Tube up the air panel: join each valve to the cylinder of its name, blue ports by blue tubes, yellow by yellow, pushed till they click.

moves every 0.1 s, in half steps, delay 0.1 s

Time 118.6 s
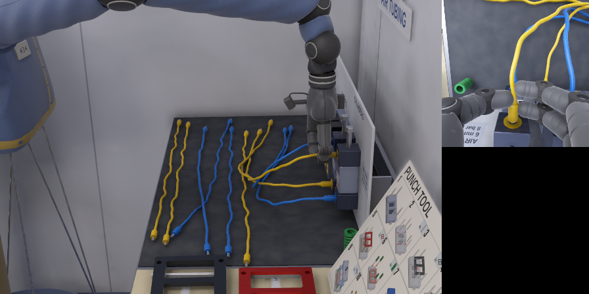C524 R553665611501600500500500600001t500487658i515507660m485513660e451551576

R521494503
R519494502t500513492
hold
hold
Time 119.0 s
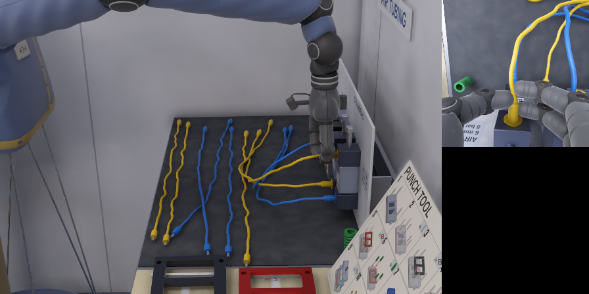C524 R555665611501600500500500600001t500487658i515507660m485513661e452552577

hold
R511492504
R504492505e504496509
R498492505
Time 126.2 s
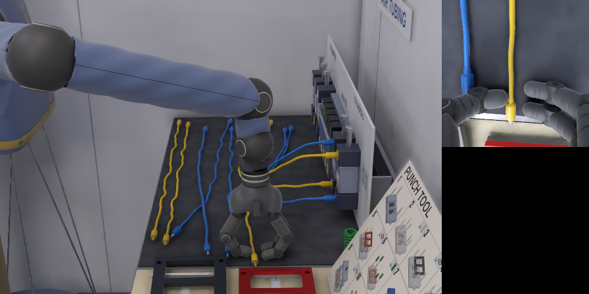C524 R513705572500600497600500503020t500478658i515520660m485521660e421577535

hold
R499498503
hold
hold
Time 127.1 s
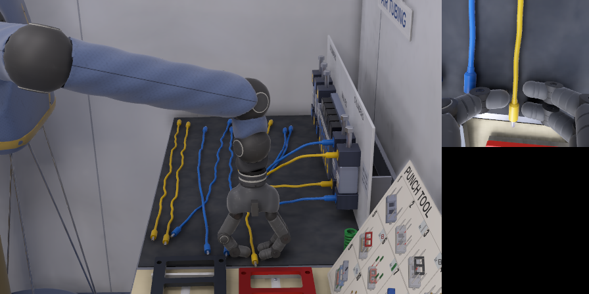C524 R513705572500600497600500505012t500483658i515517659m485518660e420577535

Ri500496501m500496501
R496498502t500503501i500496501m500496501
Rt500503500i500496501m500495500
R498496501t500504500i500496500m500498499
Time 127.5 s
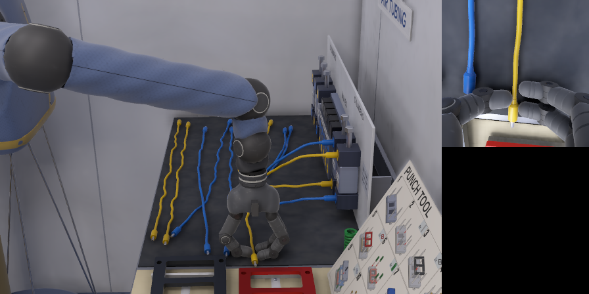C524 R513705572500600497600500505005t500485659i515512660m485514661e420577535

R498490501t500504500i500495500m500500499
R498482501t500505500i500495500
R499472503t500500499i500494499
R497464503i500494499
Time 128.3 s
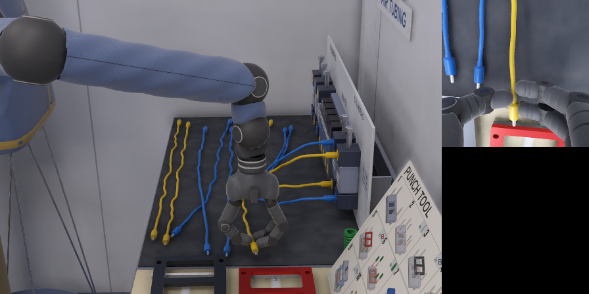C524 R513695572500600497600500505002t500487659i515509661m485514660e418572534

Rt500505497i500496498m500497499
Rt500506497
R496494502500498500500i500495497m500496498
R493482503500492500500
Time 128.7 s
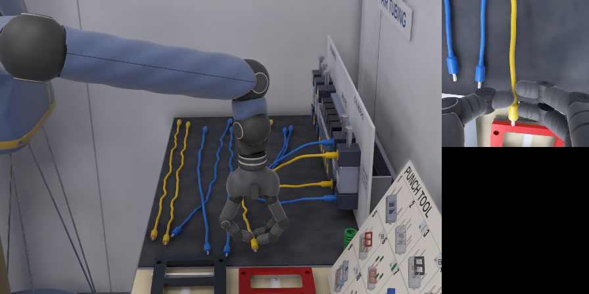C524 R513695572500600497600500505002t500487659i515509661m485514660e418572534

R489468505500486500500
R485456507500480500500t500504497i500497498m500498499
R482450508500474500500t500504498
R481446516500470500500t500503498
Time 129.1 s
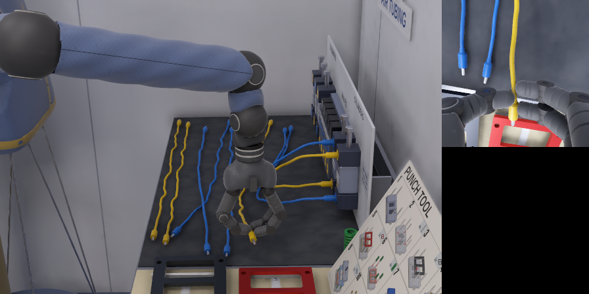C524 R510688573501600497598500518001t500488659i515509661m485514660e414569532

R482444524498466501500e492474502
R486448533498462501500e499472507
R489454538501462502500e502476508
R493462543501464502500t500504497
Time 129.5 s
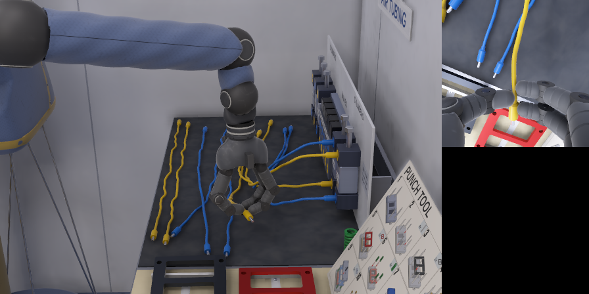C524 R508679577502600496592500540002t500487659i515510661m485514660e412564532

R496468544500464500500
R499476549500464500500t500504498
R501482550500464500500
R504488551499462503500
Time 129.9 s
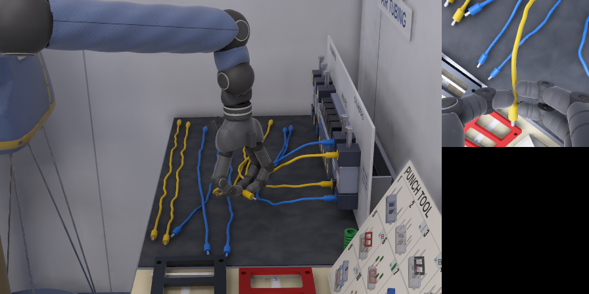C524 R507672586503600497577499563002t500487659i515509660m485514660e414560535

R507492552501462502500e526486523
R507494554500464500500
R508496551500464500500
R511500552500464500500
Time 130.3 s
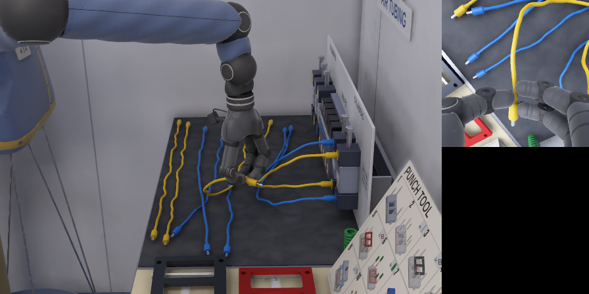C524 R509671597503600498556500583002t500487659i515509660m485514660e419557540

R514504553502464499500
R514506555502464499500e533496529
R515508557500464500500t500505497i500496498m500497499
R519508560500462500500
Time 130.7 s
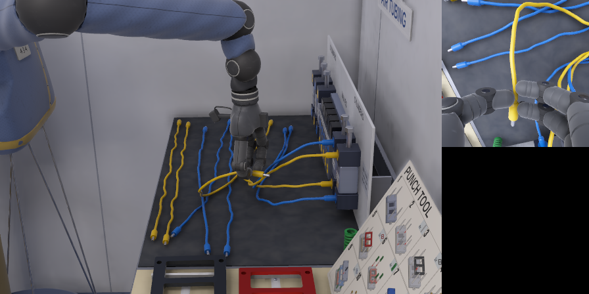C524 R512672608503600499531500595002t500487659i515509660m485514660e426555546

R523514564500464500500
R530520574500472500500t500506497i500495498e551502549
R535526581502482499500
R545528587501490497500t500505497
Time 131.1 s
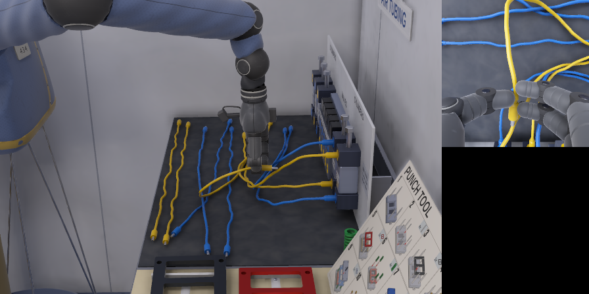C524 R517676622503600500506500600001t500488659i515509660m485514660e436555556

R551534587m500496498
R558536583499500498500e567524579
R561536575i500496498m500497499e564526581
R561530560t500504498i500497499m500498500e552526570
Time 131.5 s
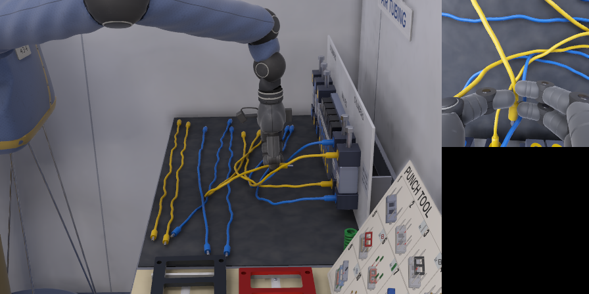C524 R531685643503600500502500600000t500488659i515509660m485513659e455559576

R556526545i500497498m500499500
R548520528
R541512516
R531506510t500505497i500496498m500499500
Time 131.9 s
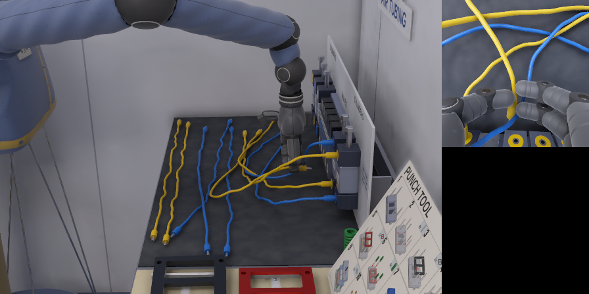C524 R542690650503600500502500600000t500487660i515509661m485512659e461563585

R520504506
R510500502t500506497m500498500
Rt500506496i500495497
hold
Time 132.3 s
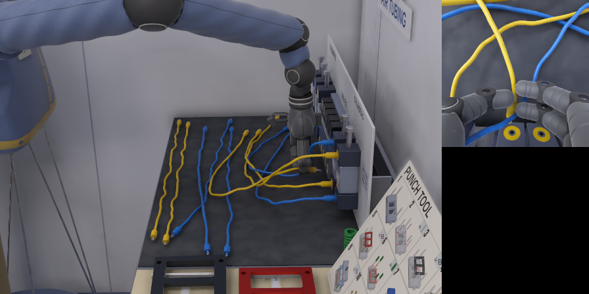C524 R547692652504600500502500600000t500488660i515509660m485512659e463565589

hold
hold
hold
hold
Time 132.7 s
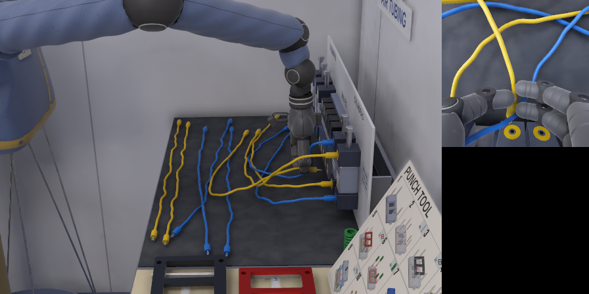C524 R547692652504600500502500600000t500488659i515509660m485512659e463565589

hold
hold
R492480502499500498500
R487460501499500494500t500503497i500499498m500501500
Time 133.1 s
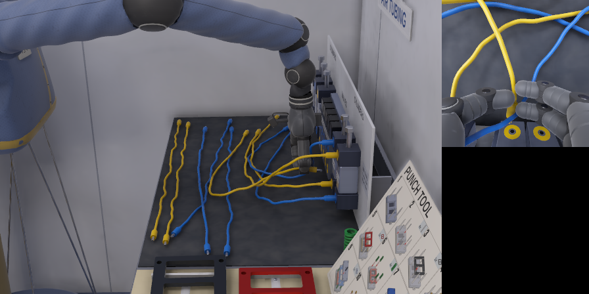C524 R547692652504600500502500600000t500488659i515509660m485512659e463565589

R483438501500500487500t500496499i500506500m500505501e474466468
R478424499500500480500t500491499i500511500m500508501e466458461
R473408499500500476500t500491500i500511501m500507501e455452450
R471400500499500474500t500492500i500507500m500506500e450452448
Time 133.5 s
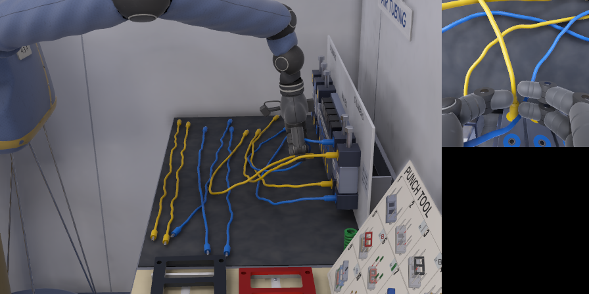C524 R544680652514599500502500600008t500484658i515514660m485516660e457557582

R474406501500500476500t500495500e455460455
R478422504500500480500e462466465
R482440504500500485500
R486452504499500489500t500501500m500499500
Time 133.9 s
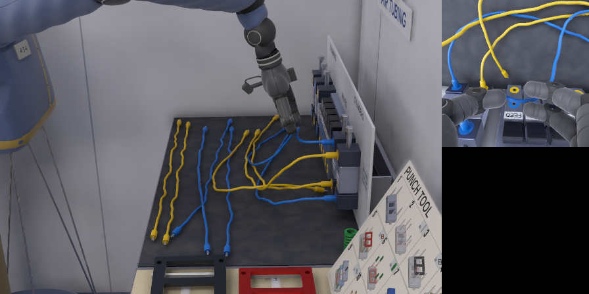C524 R540661652532595500502500600023t500476658i515521660m485522660e447547572

R490464502499500494500t500502500m500498500
R492474502500500496500
hold
R496494502
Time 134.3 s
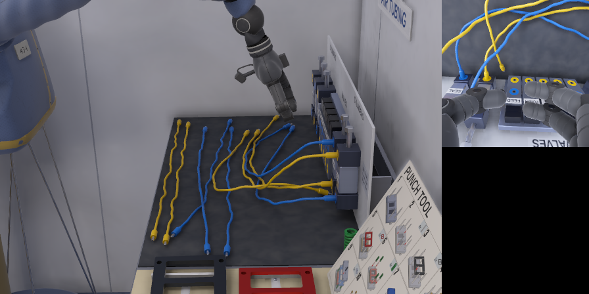C524 R538653652537593500502500600021t500477658i515521660m485521660e443543569

hold
hold
hold
hold
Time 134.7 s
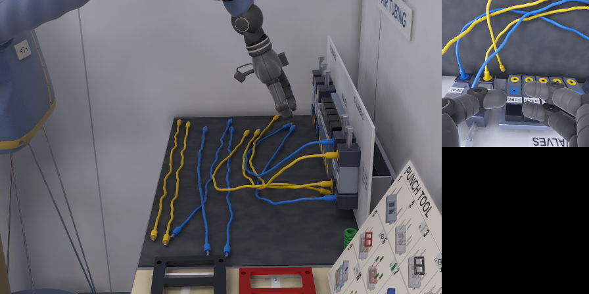C524 R538653652537593500502500600020t500478658i515521660m485520660e442543569

R496498502
R485506496
R473516488
R458528482
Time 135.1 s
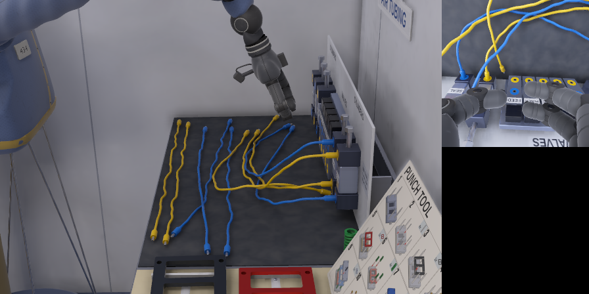C524 R536654651537593500502500600020t500478658i515521660m485520660e442544568

R447538476498500501500e482520466
R439550473500504509500e487522471
R437556474501508517500e494526478
R445556477501510526500
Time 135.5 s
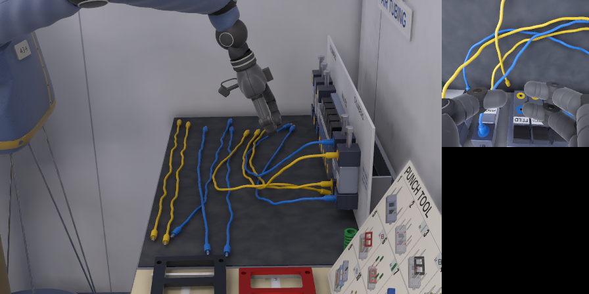C524 R524664645534594499504500600020t500478658i515521660m485520660e438549560

R452552478501514530500
R458554480504516531500
R458558482504514531500
R463558482502510523500e513534500
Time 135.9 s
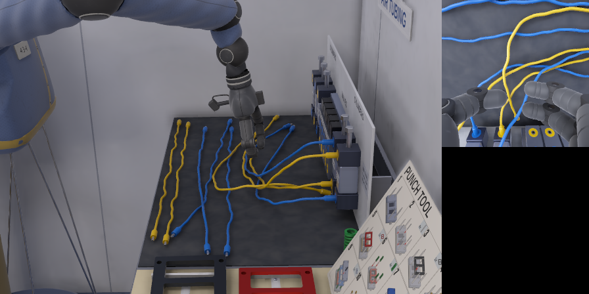C524 R515675641516599498513499599020t500478658i515521660m485520660e440553560

R470558487501506513500e509532496
R479550492e506530495
R488540497
R493528499
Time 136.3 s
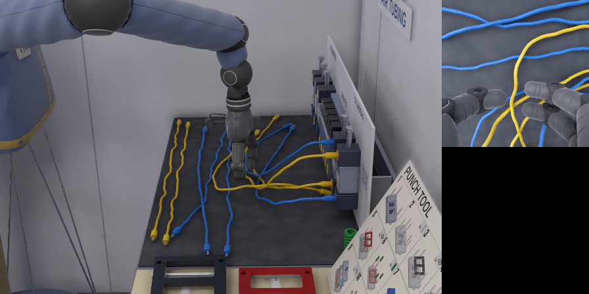C524 R508689637504600499518500598020t500478658i515521660m485520660e442561559

R496518502500500500500
R499508503
R499500503500500500500
hold
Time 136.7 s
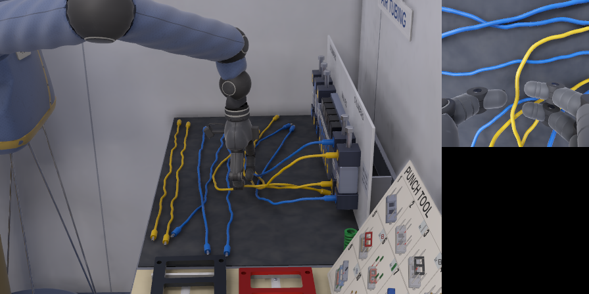C524 R507693637504600499518500598020t500478658i515521660m485520660e443563559

hold
R499510503500496500500
R500522504500492500500
R499528507500492500500
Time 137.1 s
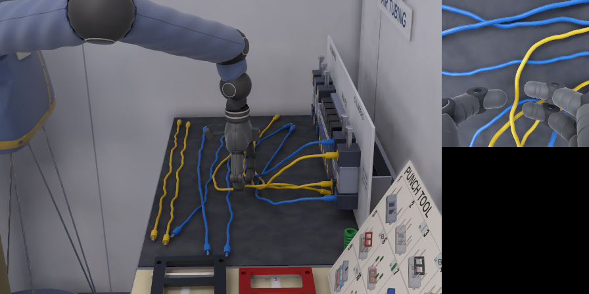C524 R507695637503600500516500599020t500478658i515521660m485520660e443563559

R497528508500492500500
R497528503
R498524501
R498514501e507510506
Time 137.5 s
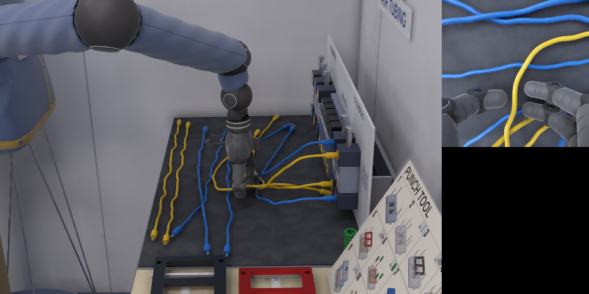C524 R507702638503600500512500599020t500478658i515521660m485520660e446568560

hold
R497496503
R496498502
hold
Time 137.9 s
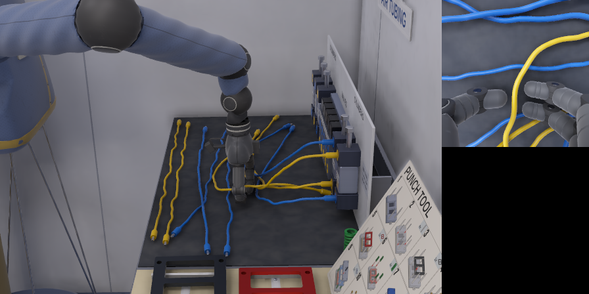C524 R507703638503600500512500599020t500478658i515521660m485520660e446568561

hold
hold
R498498501
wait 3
Rt500504500i500495500m500495500
R499500503
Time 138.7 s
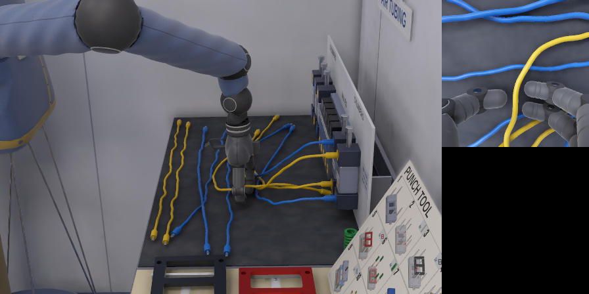C524 R507703638503600500512500599020t500478658i515521660m485520660e446568561

Rt500504500i500495500m500495500
Rt500504500i500495500m500495500
Ri500495500m500495500
Rt500503500i500495500m500495500
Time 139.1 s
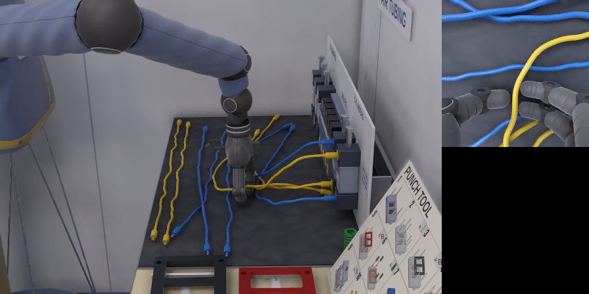C524 R507704638503600500512500599009t500483659i515514660m485514660e446568561

R498494501t500504500i500495500m500495500
R494490501t500504500i500495500m500495500
R468474497t500504500i500495500m500495500
R442456494t500504500i500495500m500495500
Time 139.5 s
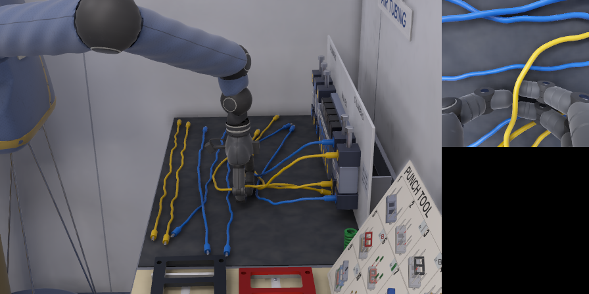C524 R507703638503600500512500599000t500487659i515509660m485509660e446568560

R432448492t500505500i500495500m500495500e459474464
R430450493t500505500
R425456495t500505500
R421460495t500500499i500499499
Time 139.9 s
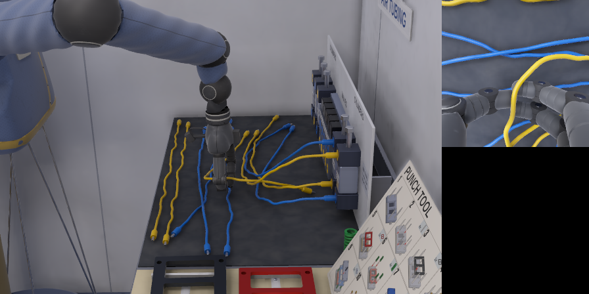C524 R494693636504600500512499599000t500491659i515504661m485504661e437562553

R417460497498514501500t500502498i500497498m500496498e460486466
R417462497499526503500t500504497i500495498m500495497e462484469
R432466496501528502500t500506497i500495498m500495497e465486477
R448474498501524502500t500505497
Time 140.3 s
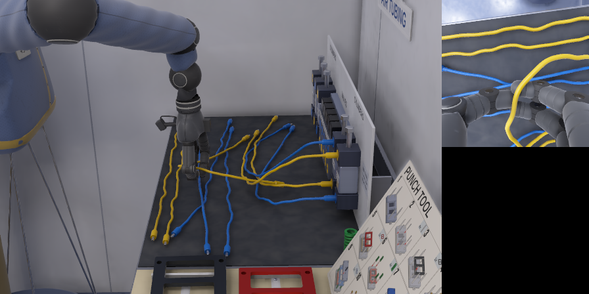C524 R474684634504600499524500597000t500492659i515502660m485503660e426558544

R458478500501522502500
R462480500499522503500
R477470498498522501500
R493460499500522500500
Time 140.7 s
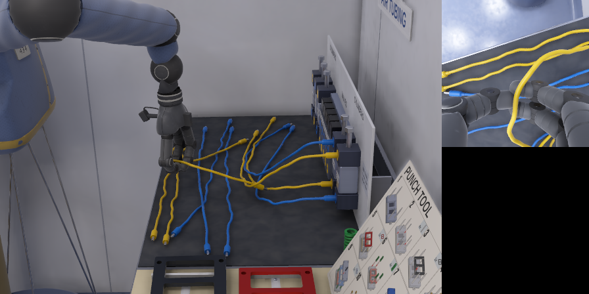C524 R466681634504600499538500592000t500493658i515502660m485503660e423557542

R503458501501522502500
R504458500501522502500e487478500
R506458499500522500500e487478500
R504458500500522500500
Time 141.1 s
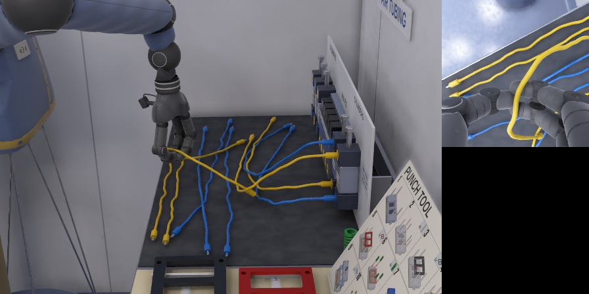C524 R466672633503600499553500585000t500493658i515502660m485503660e420553542

R504458500500522500500
R504460500500522500500e487470506
R516478501500522500500e495458518
R530498504498522501500
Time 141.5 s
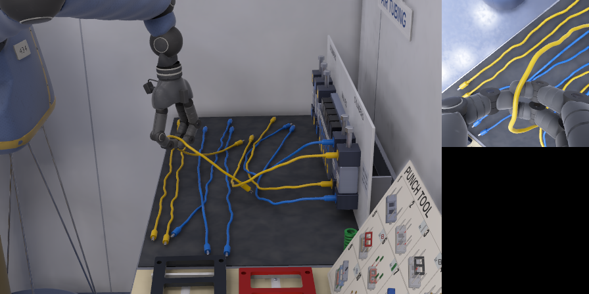C524 R468664632503600498567499574000t500493658i515502660m485502660e417547542

R537508505498522501500
R537510503500522500500
R536508501501522497500
R534508502499522498500
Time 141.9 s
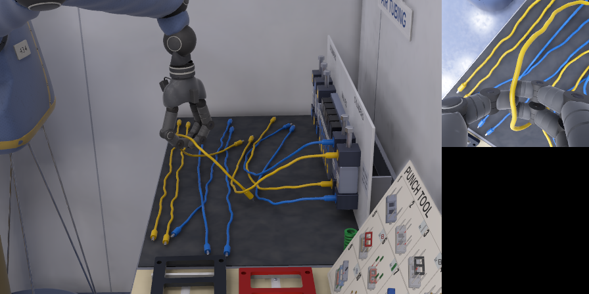C524 R477665633501600497580500560000t500493658i515502660m485502660e422545547

R533508505500520500500e520506515
R536508506499520498500e519506513
R537508505499522498500e520512510
R537508505500522500500e519512509
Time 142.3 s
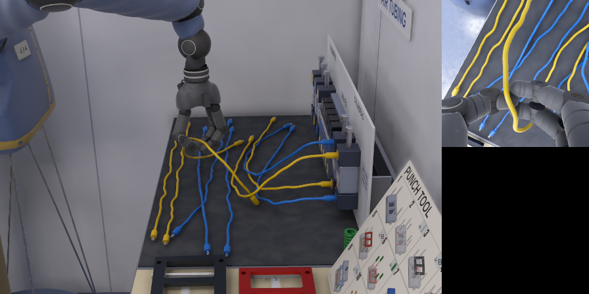C524 R484668633501600497587500549000t500493658i515502660m485502660e426546550

R537508503502522499500e519512513
R535510504499522498500e518510511
R530522504499522498500e524520513
R527536505499522498500e525528511
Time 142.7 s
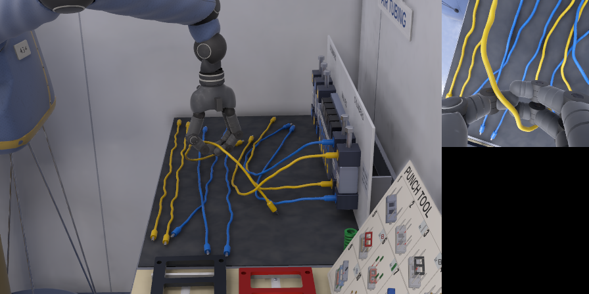C524 R492670633500600497594501533000t500493658i515502660m485502660e431547554

R527542505501522497500e525530511
R527544505501522497500e524534509
R526542503499522498500e527548505
R524542504500522500500
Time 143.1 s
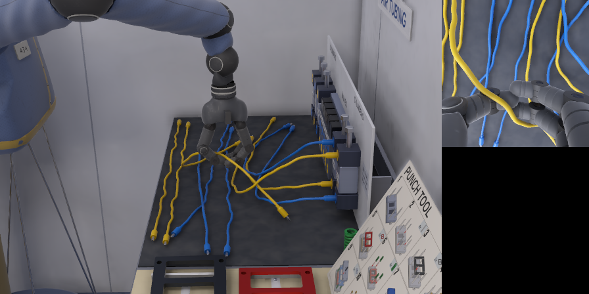C524 R499679634500600497599500517000t500493658i515502660m485502660e437553557

R527542505500522500500
R526546503499520498500
R520558504499514498500
R512568501501508497500e519542507
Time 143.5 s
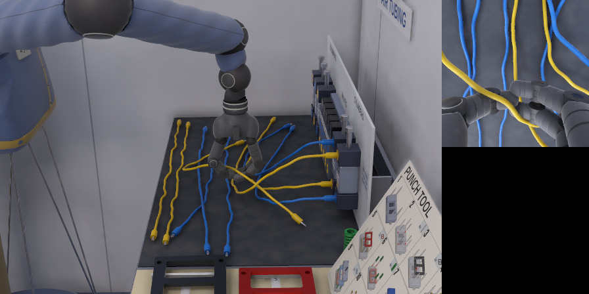C524 R505690634499600496600501501000t500493658i515502660m485502660e443561559

R503546501e511528504
R500514500
hold
hold
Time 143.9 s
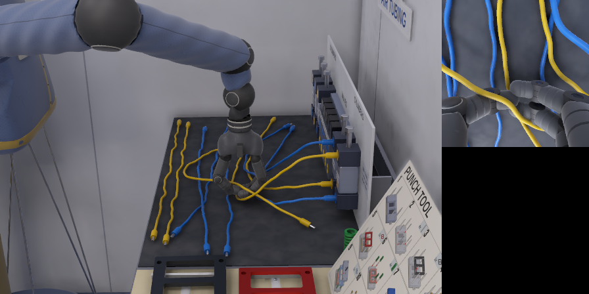C524 R507700634500600497600500497000t500493658i515502660m485502660e445567561

R497496503
hold
hold
R497496503
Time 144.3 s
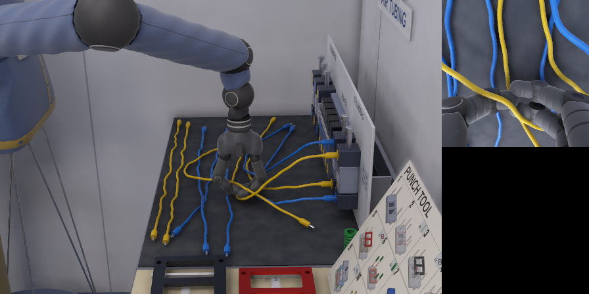C524 R506700635500600497600500497000t500493658i515502660m485502660e445567560

hold
hold
hold
Rt500502498i500499498m500499498
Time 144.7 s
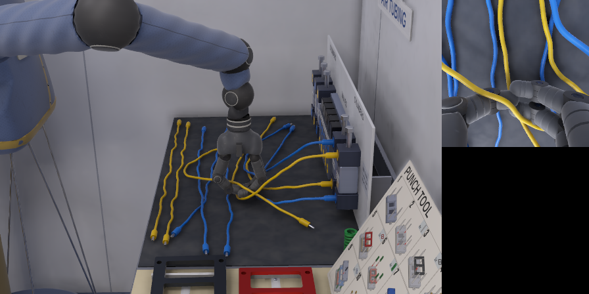C524 R506700635500600497600500497000t500493658i515502660m485502660e445567560

Rt500492500i500510500m500509500
Rt500482501i500515499m500519500
Rt500479501i500520500m500517500
Ri500518501m500518501
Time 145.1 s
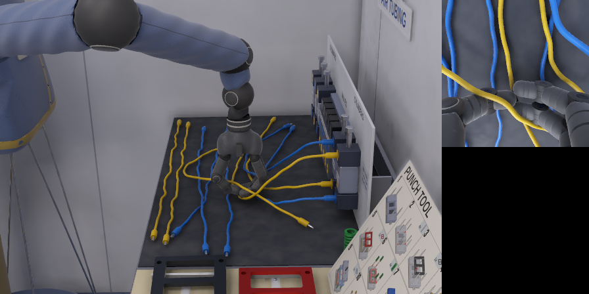C524 R506700635500600497600500497001t500486658i515509659m485510660e445567560

hold
hold
hold
hold
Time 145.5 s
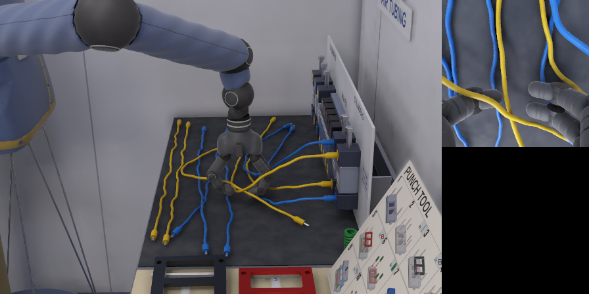C524 R506700635500600497600500497033t500471658i515526660m485527660e445567560

hold
hold
hold
hold
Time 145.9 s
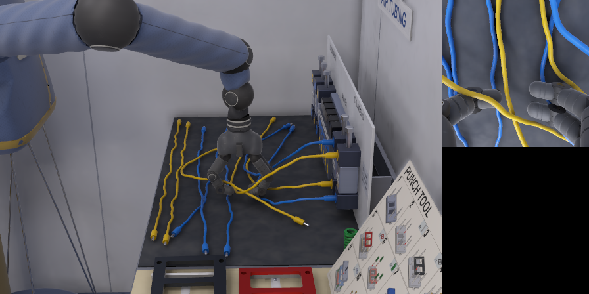C524 R506700635500600497600500497034t500471658i515527660m485528661e445567560

R499494503
R499488503
R498480501
R498470501
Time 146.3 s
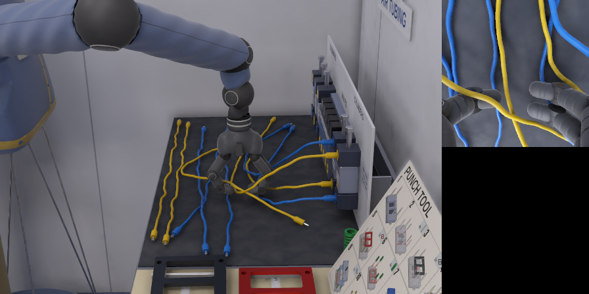C524 R506698635500600497600500497034t500471658i515527660m485528661e445566560

R499462503
R499456503
R496454502
R496462502e495480503
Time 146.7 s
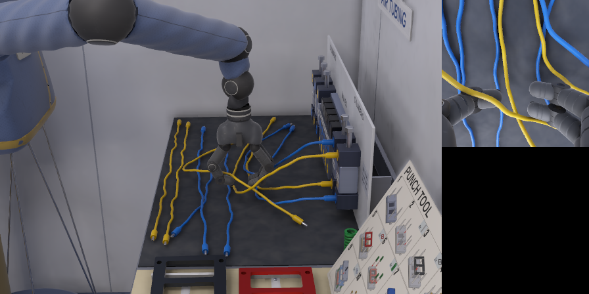C524 R507692635500600497600499497034t500471658i515527660m485528661e443563559

Re500488504
hold
R499498503
hold
